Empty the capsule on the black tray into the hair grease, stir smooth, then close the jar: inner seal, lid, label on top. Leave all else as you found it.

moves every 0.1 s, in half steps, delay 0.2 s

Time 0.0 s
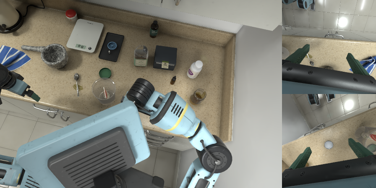C569 R506697303500600500407500536110e567660258 L385699321500600500407500536110e351662254

hold
E490499
E466497
E432495
E399493
E378491
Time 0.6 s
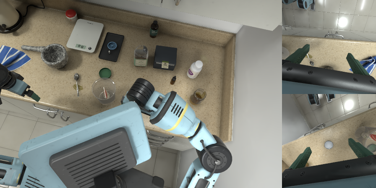C569 R506697303500600500407500536110e567660258 L385699321500600500407500536110e351662254

E373491
E385491
E413493
hold
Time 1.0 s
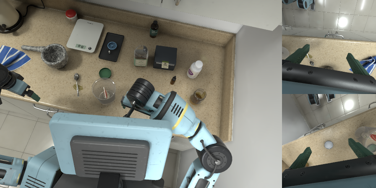C569 R506697303500600500407500536110e567660258 L385699321500600500407500536110e351662254

hold
hold
hold
hold
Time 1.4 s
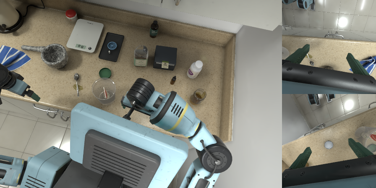C569 R506697303500600500407500536110e567660258 L385699321500600500407500536110e351662254

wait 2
R500498500 L500498500
R500490500e502508510 L500490500e495500504
R499474498e502508516 L499476498e490496508
R500462500502500499500e498498516 L499462498e490484508
R500450500e494488513 L499450498502500499500e494474507
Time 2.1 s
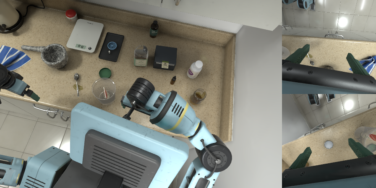C569 R506694303500600500407500536110e567661260 L385696321500600500407500536110e350661255

R499448498e491480510 L500448500e496468506
R499454498e493474505 L500454500e496466506
R502460499e494472502 L500458500e495464504
R501456502e494468500 L500456500e497462503
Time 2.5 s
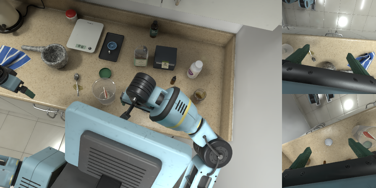C569 R506683302500600501407500536110e565657262 L385685321500600501407500536110e349655256

R500456500e493468498 L499456498e496462501
R499458498e495468498 L499458498e496462501
R500458500502500499500e495468498 L500460500e496460501
R500458500e492466497 L501458502e496458501
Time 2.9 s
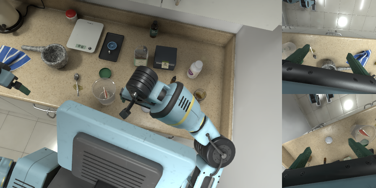C569 R506673302500600501407500536110e564650261 L385676320500600501407500536110e348646257

R500460500e492466497 L501458502e496458501
R501466502498500501500e494470496 L501464502e496458501
R501478504e496476495 L501476502e494462502
R501496504498500501500e498494501 L501492504498500501500e496482506
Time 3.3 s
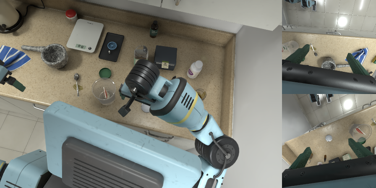C569 R506664302500600501407500536110e562643261 L385666321500600501407500536110e348637257

R501504504 L501502504
hold
L499496498
hold
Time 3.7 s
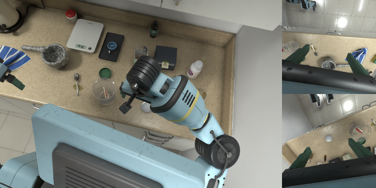C569 R506664303500600500407500536110e562642261 L385667321500600500407500536110e347635258

hold
B499502496
B496506485
B493511472
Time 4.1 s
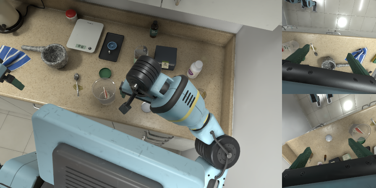C569 R507664303500600500407500537110e562642260 L386666322500600500407500537110e347635259

B490516459
B487520448
B485524438
B483527431
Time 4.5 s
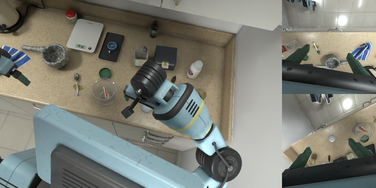C569 R510664297500600500412500547110e561642248 L392666329500600500412500547110e347635271

B482529427
B482530425
B483530425
B483529428
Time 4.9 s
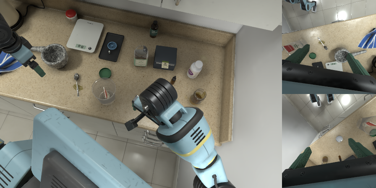C569 R516664284500600500424500565110e555642226 L408666341500600500424500565110e351635294

B484526433
B486523441
B488519451
B491514463
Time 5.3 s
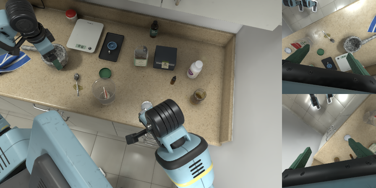C569 R518664272500600500439500579110e545642207 L424666350500600500438500579110e359635315

B494509475
B497504488
hold
hold
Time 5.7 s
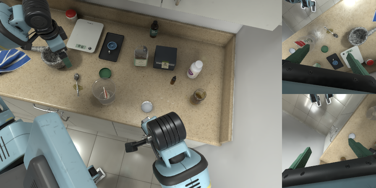C569 R519664267500600500445500584110e540642200 L431666352500600500445500583110e364635323

hold
hold
L505512511503506492500e492506497
L513524521508510484500e482518498
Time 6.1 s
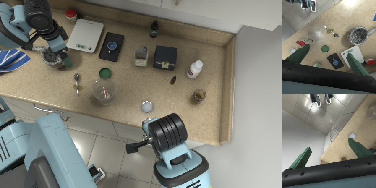C569 R519664267500600500445500584110e540642200 L431666352500600500445500583110e364635323

L517532528511514476500e476544508
L521536533512518472500e475568517
L523540534513520470500
L524540535514520471500
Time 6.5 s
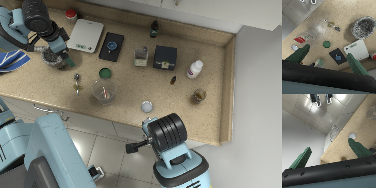C569 R519664267500600500445500584110e540642200 L436674358519598507456502590110e359644324

L526536534514518471500
L525538531513518473500
L524538533513520473500
L524536533513520470500
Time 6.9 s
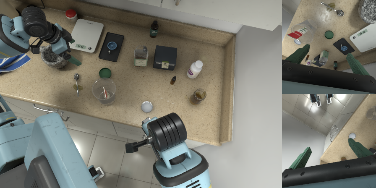C569 R519664267500600500445500584110e540642200 L441683365540591512470501595110e354655324

L521536533513518470500
L521536533513518470500
L521534533513518470500
L522534532514518471500
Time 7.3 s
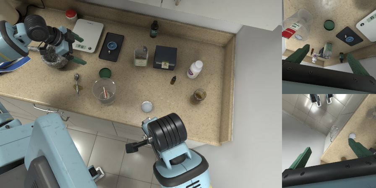C569 R519664267500600500445500584110e540642200 L446690371559580513482497598110e350657321

L522536532514518471500
L521536533514520471500
L521536533515520474500
L522536532515522477500
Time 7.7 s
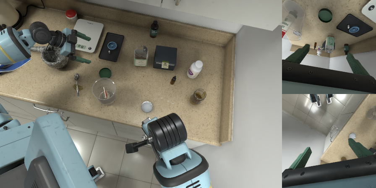C569 R519664267500600500445500584110e540642200 L450698378576564510496490599110e350662322

L522536532519524479500
L521538533521526483460
L524542535528532494460
L524544535534538506460
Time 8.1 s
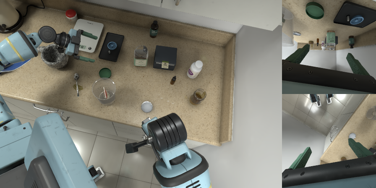C569 R519664267500600500445500584110e540642200 L456707386586550501514474596102e355669327

L522540532536536519460
L518534527535532530460
L514526522535530538460
L511524519536530540467
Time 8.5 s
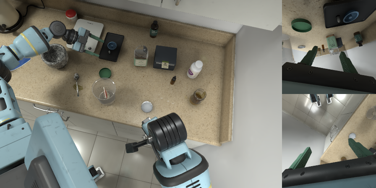C569 R519664267500600500445500584110e540642200 L460714392579562493540458581051e367674336

L510522521533532541500
L510522521528534540500
L510520521524536540500e574498525
L508522520521538540500
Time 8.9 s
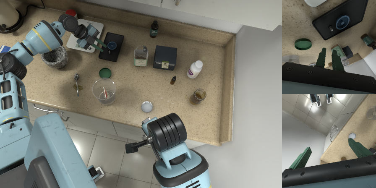C569 R519664267500600500445500584110e540642200 L462720397552585494574459554018e380676341

L508520520518540541500
L508520520517542543500
L508518520516542542500
L508518520515540539500
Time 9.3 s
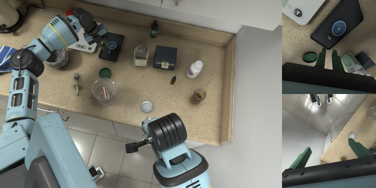C569 R519664267500600500445500584110e540642200 L464724401522597495595480523018e399675345

L506514516512534532500
L504508512509524523500
L501504506504512512500
hold
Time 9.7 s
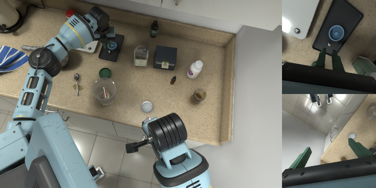C569 R519664267500600500445500584110e540642200 L465726404501600500600499501018e414674346

hold
hold
L500512500
L500524500
L501536498
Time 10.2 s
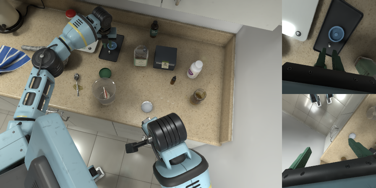C569 R519664267500600500445500584110e540642200 L465726404500600500600500500018e415674345

L504540498
L501534498
L501520498
hold
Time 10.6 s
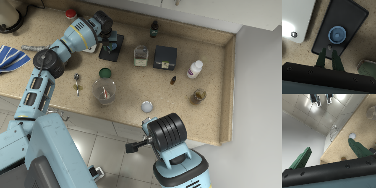C569 R519664267500600500445500584110e540642200 L466734404500600500600500500018e415677345

hold
hold
L502506501
L502514501
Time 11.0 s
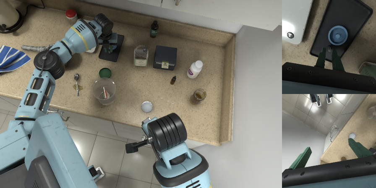C569 R519664267500600500445500584110e540642200 L466736404500600500600500500018e415678345

L502518501
L502516501
L502510501
hold
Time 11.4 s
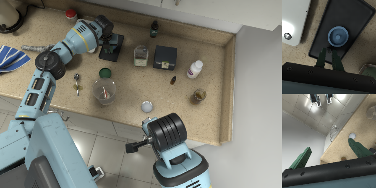C569 R519664267500600500445500584110e540642200 L466739404500600500600500500018e416679345

L500500500
L500500500500500500497
hold
L500500500500500500497
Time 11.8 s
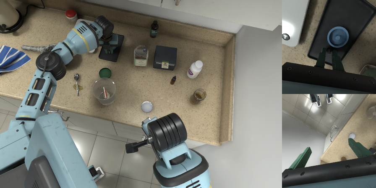C569 R519664267500600500445500584110e540642200 L466739404500600500600500500015e416679345

hold
L500500500500500500497
hold
L500500500500500500497
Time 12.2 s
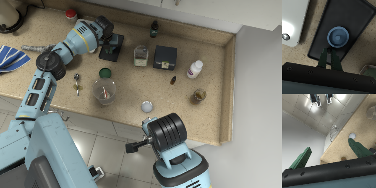C569 R519664267500600500445500584110e540642200 L466739404500600500600500500009e416679345

hold
hold
hold
R499502519506508506460e497494501 L500494500
R501504542513520516460e497488498 L500486500e500494500
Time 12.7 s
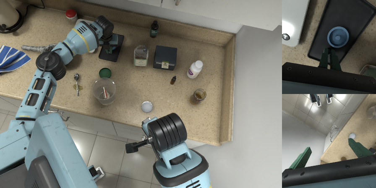C569 R519664267500600500445500584110e540642200 L466739404500600500600500500008e416679345

R502506566521530523460e494488498 L500472500e496482499
R503508582526536529460e497506508 L501460496500502500500
R502502588529540532460e503522514 L515442481500510500500
R502510588528542533463e507536512 L529444459500522500500
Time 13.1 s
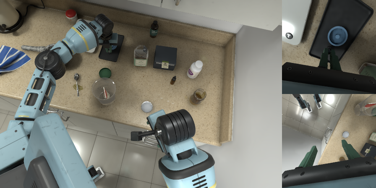C569 R520665280486598515464481592059e539641200 L466733404500600500600500499008e415676345

R503518582528540538500e513544509 L545452439500532500500
R503530574526538541500 L554468426500540500500
R503544564522536543500 L561478418500544500500
R501552556521534545500 L561478418500544500500
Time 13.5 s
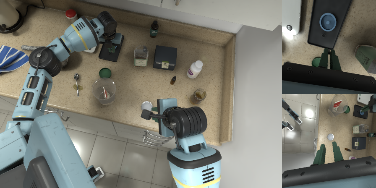C569 R520669297469586540501458591022e541650203 L475724392500600500597500477008e413673346

R501560549519534547500 L561478418500544500500
R502564544518532548500 L561478418500544500500e526488498
R502566544519528551500 L561478418498544499500e531486497
R502564544518526553500 L559480419497544501500e539490495
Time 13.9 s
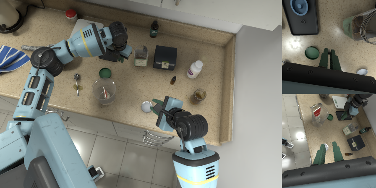C569 R520683309454563562542453578022e547668201 L490718372500600501582500443008e416671345

R502564544515522553500 L559478419499544502500e543492493
R503564543512518554500 L560478420500544500500e547490490
R502564540513514557500 L560480420500544500500e551490488
R504560541513514557500 L561478418500544500500e556488484
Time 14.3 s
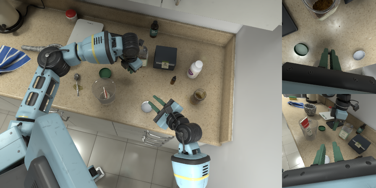C569 R521697318445535576569469565022e545690201 L503713354500600500559500419008e425669344

R504564541512512558500 L561480418498544499500e555490482
R505558539512510554500 L558478423498542499500
R503546528510508540500 L541486446500530500500
R502526516504506522500 L524492468500518500500
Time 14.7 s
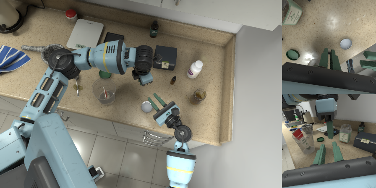C569 R522708326443508582581492558022e533708207 L514709339500600500534500406008e437667340

R501510506501504510500 L509496487
hold
L500500500
hold
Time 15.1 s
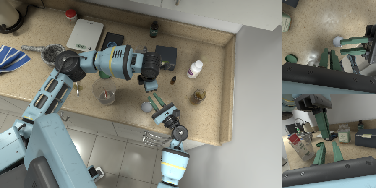C569 R522712328445500583583500555022e529712208 L517708335500600500526500404008e441666338

R499500502
R492498509
R483498518
R478498526
R476500529
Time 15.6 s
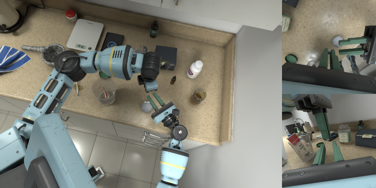C569 R520712330445500583583500555022e528711210 L517708335500600500526500404008e441666338

R478498529
R483500525
R489500517
R494500508
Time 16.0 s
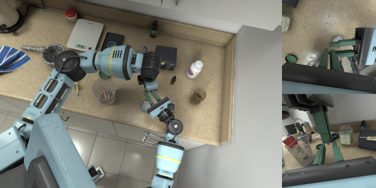C569 R515712336444500583583500556022e523708216 L517708335500600500526500404008e441666338

R498500503
hold
hold
R500500500502500501497
hold
